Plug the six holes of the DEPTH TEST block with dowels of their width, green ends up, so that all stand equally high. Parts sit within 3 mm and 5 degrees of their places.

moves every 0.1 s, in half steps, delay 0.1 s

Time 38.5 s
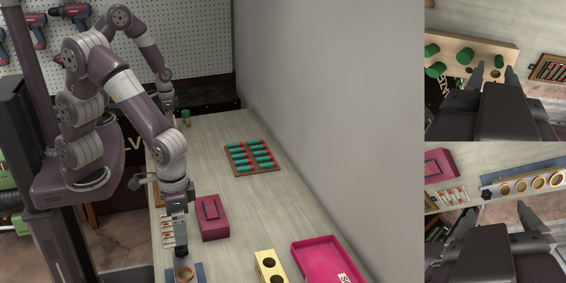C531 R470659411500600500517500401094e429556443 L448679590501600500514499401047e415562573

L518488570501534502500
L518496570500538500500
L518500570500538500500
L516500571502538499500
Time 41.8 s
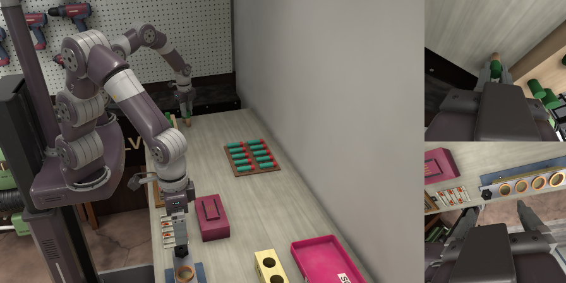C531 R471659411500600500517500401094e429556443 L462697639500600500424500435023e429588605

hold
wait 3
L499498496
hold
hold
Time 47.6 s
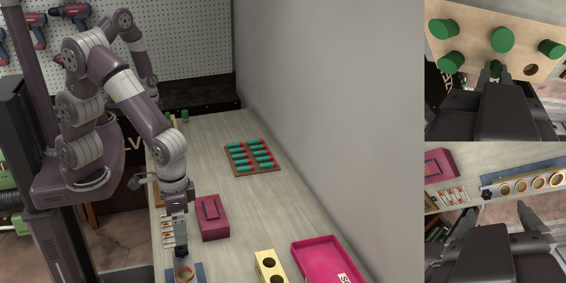C531 R470659411500600500517500401094e429556443 L428693603500600500518500402041e412569587

hold
hold
L500494500
L500482500
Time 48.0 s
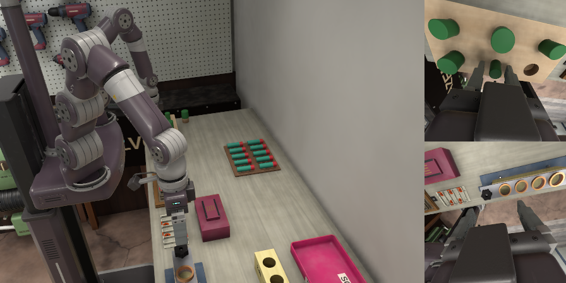C531 R470659411500600500517500401094e429556443 L428692603500600500518500402046e412569587

L500468504
L507444517
L518430534498498501511
L535440559
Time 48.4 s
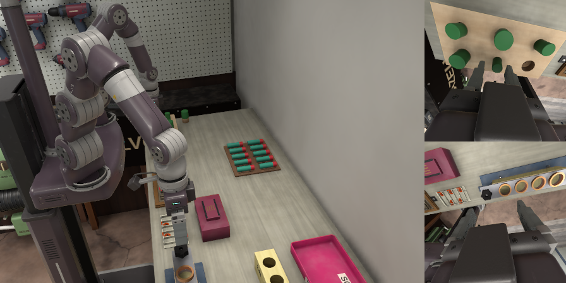C531 R470659411500600500517500401094e429556443 L430682606500600500518500402058e407563583

L547462580500500500500
L552484591
L553494593
L555498592
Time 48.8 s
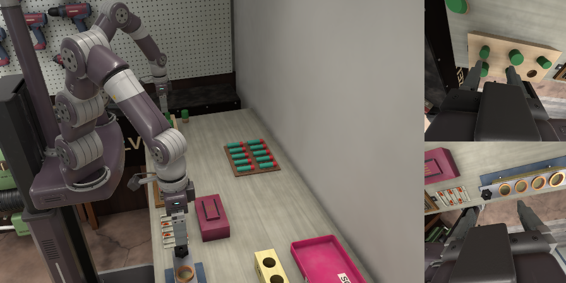C531 R471659411500600500517500401094e429556443 L441677624500600499518499402057e412566590

L555500592
L555506592
L550518587
L543542573
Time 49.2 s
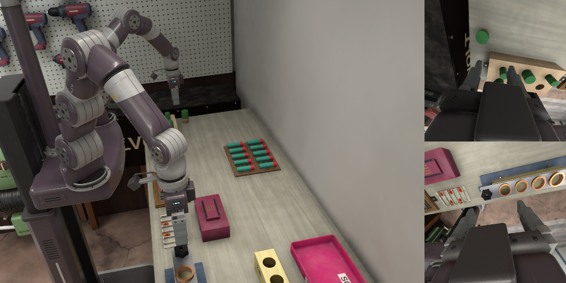C531 R471659411500600500517500401094e429556443 L453679643500600499518499402057e419576602

L531560554
L516558530
L504540511
L500520500
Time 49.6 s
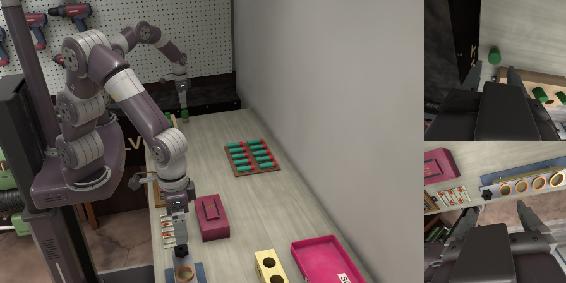C531 R471659411500600500517500401094e429556443 L457690650500600499518499402057e424587609

hold
hold
hold
L499510503
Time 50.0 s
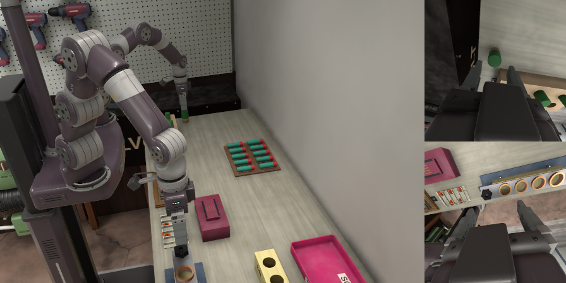C531 R470659411500600500517500401094e429556443 L457691650500600500518500402057e424587609

L500524504
L499540503
L498550501
L498546501
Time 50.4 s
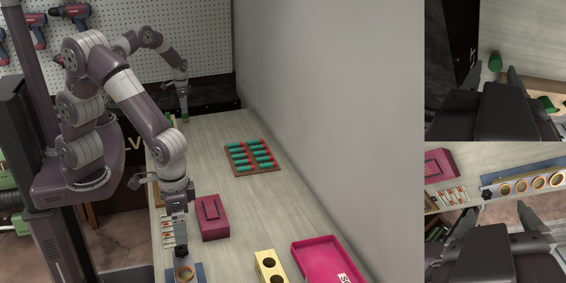C531 R471659411500600500517500401094e429556443 L457699651500600500518500402057e426592612

L498532501
L497516499
hold
hold
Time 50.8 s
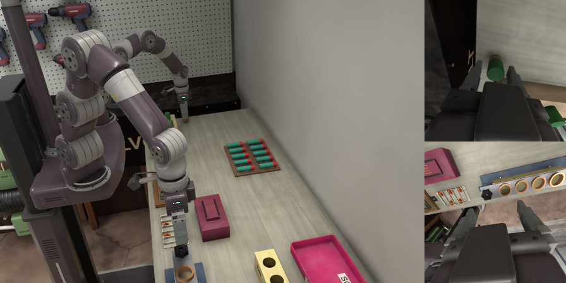C531 R470659411500600500517500401094e429556443 L457703651500600500518500402057e427596613

L499498498500500500460
L499498498500500500460
L498498501500500500460
L498498501500500500466
hold
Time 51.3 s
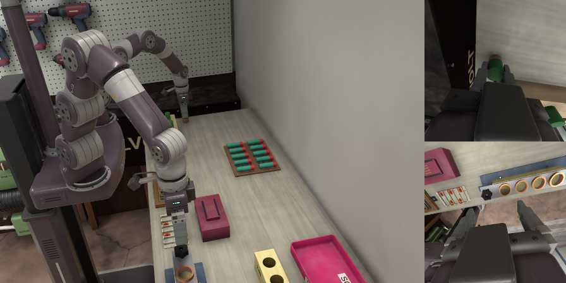C531 R471659411500600500517500401094e429556443 L457703651500600500518500402034e427596613

hold
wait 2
L497482499
L497460499
L496430495
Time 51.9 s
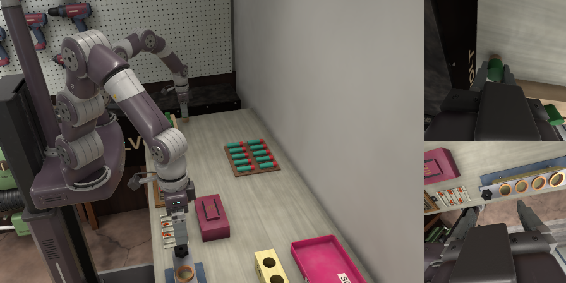C531 R471659411500600500517500401094e429556443 L457700651500600500518500402034e426593612

L496406489
L490396476
L483402457
L475422433
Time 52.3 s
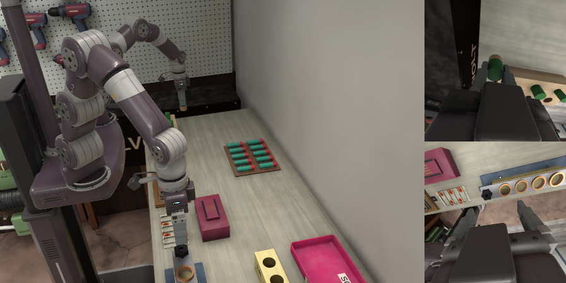C531 R470659411500600500517500401094e429556443 L456681647500600500518500402034e421579604

L468444411
L464468400
L462484395
L461496393
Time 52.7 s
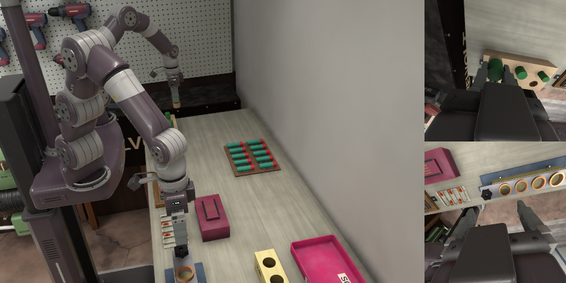C531 R471659411500600500517500401094e429556443 L449673627500600501518501402034e414566590

L459500394
L459500394
L459500394
L461504393
